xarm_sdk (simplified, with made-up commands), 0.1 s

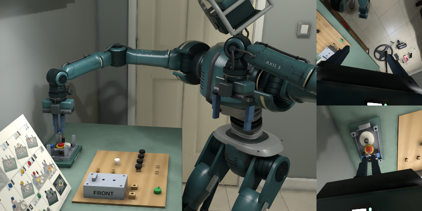R 565 -393 129, 0 -2 -100, -77 64 -1, 13. L 308 249 314, 0 0 -100, 0 100 0, 110. Base. Camera 1094 943 671, -58 -76 -30, -80 59 3
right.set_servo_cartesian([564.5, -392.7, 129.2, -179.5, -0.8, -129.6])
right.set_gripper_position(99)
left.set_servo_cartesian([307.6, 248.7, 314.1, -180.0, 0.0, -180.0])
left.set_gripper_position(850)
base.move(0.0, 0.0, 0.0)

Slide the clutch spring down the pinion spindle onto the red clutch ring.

right.set_servo_cartesian([560.5, -397.2, 117.9, -179.5, -0.8, -130.1])
right.set_gripper_position(2)
left.set_servo_cartesian([307.6, 248.6, 314.1, -180.0, 0.0, -180.0])
base.move(-0.1, -0.2, 0.0)
